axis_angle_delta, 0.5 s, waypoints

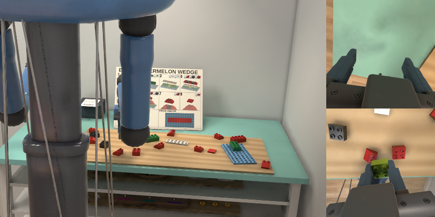R 394 -174 91, 0 1 -100, 3 -100 -1, 30. L 508 194 112, 0 0 -100, 0 -100 0, 94. Base. Camera -1308 -228 767, 95 -5 -31, -4 -100 4

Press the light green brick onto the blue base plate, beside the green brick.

right position: 0.8 -19.6 0.5; rotation: -0.55 0.10 0.83 1.5; gripper: 0.0
left position: 0.0 0.0 0.0
base: 0.0 0.0 0.0
